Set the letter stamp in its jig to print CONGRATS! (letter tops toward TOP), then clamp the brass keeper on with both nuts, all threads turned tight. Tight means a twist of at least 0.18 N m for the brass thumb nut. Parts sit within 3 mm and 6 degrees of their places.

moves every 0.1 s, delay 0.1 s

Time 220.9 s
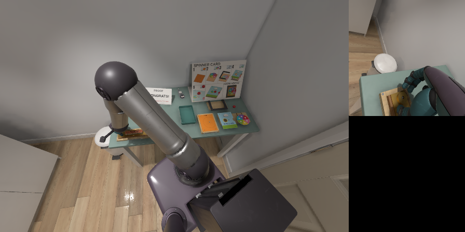C555 R408679344501600500415501553034t515522624i524571625m506571625r490540566l478539560e471547323 E468556

R501499499499450501500
R502499500499444501500
R502498502500437501500e575572582
R502497503500432501500
R502498503499428502500
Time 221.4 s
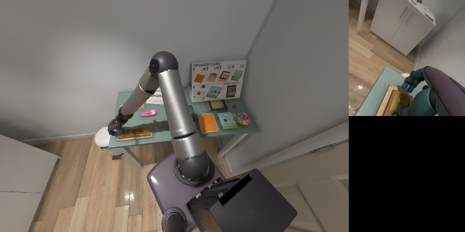C556 R408678343501600501403501475034t515522624i524571625m506571625r490540566l478539560e499569356 E468556

R502499502499427501500
R502500501499426500500
R502500499499426500500
R501501498499426499500
R501502498499426499500
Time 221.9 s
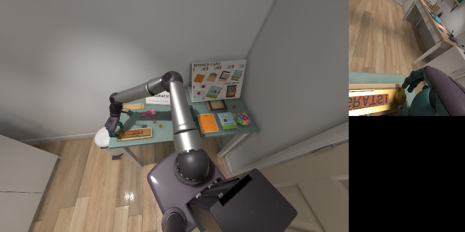C556 R408678344499600502465501406034t515522624i524571625m506571625r490540566l478539560e495591363 E468556

R501504497499426498500
R501506497500426498500
R501509497500426498500
R501509497500438498500t500505500i500496500m501496500
R501506497500461498500
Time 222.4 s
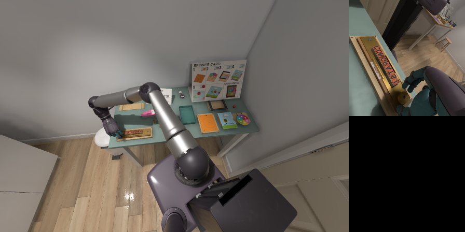C556 R408680344498600500574501433034t515522624i524571625m506571625r490540566l478539560e467598352 E468556

Ri500496500
Rt500504500i500495500m500496500
Rt500504500m500496500
Ri500495500m500496500
Rt500499500i500495500m500496500
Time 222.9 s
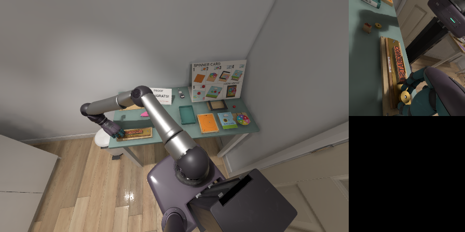C556 R408682344500600500588500452021t515528624i524564625m507565625r490540566l478539560e464598350 E468556

Ri500497500m500501500
Rt501509498i499497499m500498499r500500499l501500499
Rt501518495i498495498m499495498r500500497l501500497
Rm499494498
Rt501512496m500495498r500500497l501500497
Rt502513496i499493498r500500497l501501497
hold
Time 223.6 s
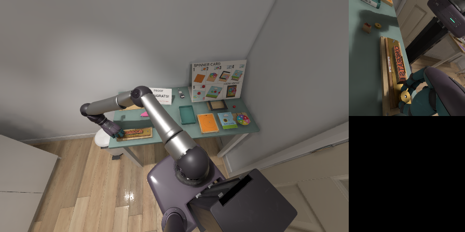C556 R408682344500600500588500452018t514530624i523563625m506563625r490540563l479539556e464598350 E468556

Rr500500497l500500498
Rm499495498r500501497l500500498
hold
Rr500501497l500501498
hold
hold
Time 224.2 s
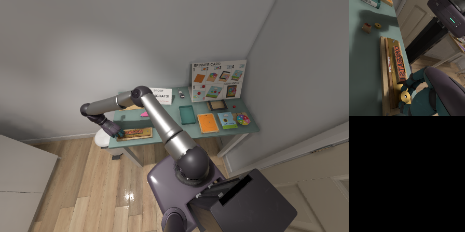C556 R408682344500600500588500452018t514530624i524563625m506563624r490541557l479540552e464598350 E468556

R502499500500524501500t502514496r500501499l500501499e513507511
R502499499500548501500
R502499500500568501500t502516496i499492497m500494498r500501499l500501499
R502499499499573500500t503517495i499491497r499501499
R501499499499574500500t504519494m500493497
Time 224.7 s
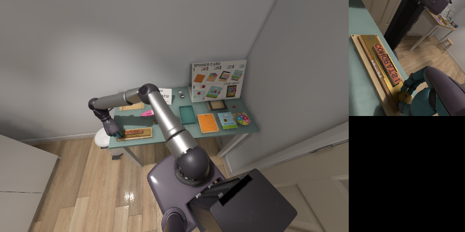C556 R408682344500600501551501414017t514530624i524562625m506563624r490542556l478542551e471600355 E468556

R502499499499574501500t504520494i498491497m500492497r500501499e564486525
R502499499499574501500
R502499499499574501500r500501500
R501499499499574501500
R501499498499574501500
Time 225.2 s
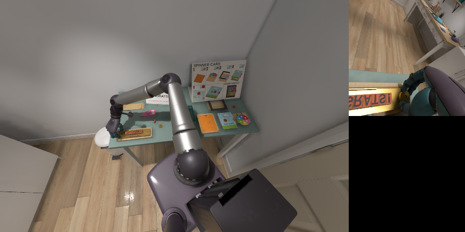C556 R408682343501600500438501421017t514530624i524562625m506562624r490543556l478542551e499588364 E468556

R501500497500574501500
R501500497500572501500
R501500498500567501500
R501500499500560501500
R501500500501555501500t507520494e425456415
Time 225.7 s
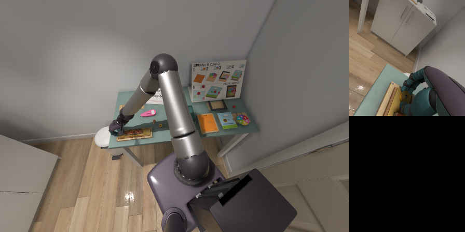C556 R408682343500600498401501512017t510530624i524562625m506563625r490543556l478542551e484557343 E468556

R501499500501550500500
R501499500502548500500t509519494
R501499500502545499500
R501499500502535500500
R501499500501524500500
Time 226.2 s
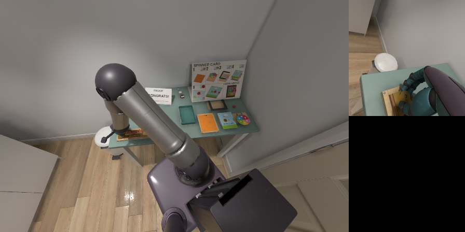C555 R408682344500600499430501572017t515531624i524563625m506563624r490543556l478542551e459549309 E468556

R501499500501516500500t504519494i498489497
R501499500501513500500
R500499499501512500500
R501500499500511500500
R501500499500511499500
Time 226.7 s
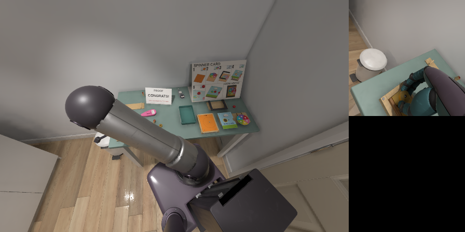C555 R408682344499600500447500585017t516530624i524563625m506562624r490543556l478542551e452551294 E468556

R503501500500512499500
R502501499500512499500
R505505500500512499500e472549416
R502502500500511500500e474571399
R500499499501511500500e482572413
